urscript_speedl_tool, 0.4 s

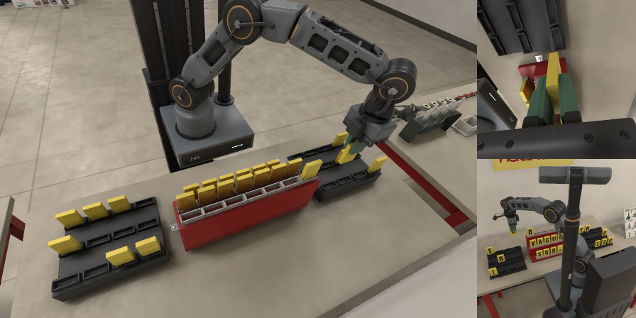R 331 418 421, 1 100 -1, 39 -1 -92, 11. Base. Camera 658, 5 76 65, 100 -6 0

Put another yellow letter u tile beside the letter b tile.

speedl(in_tool([-0.186, -0.004, -0.124, 0.00, 0.00, 0.00]), a=5)
rq_move(254)
set_base([0.000, 0.000, 0.000])
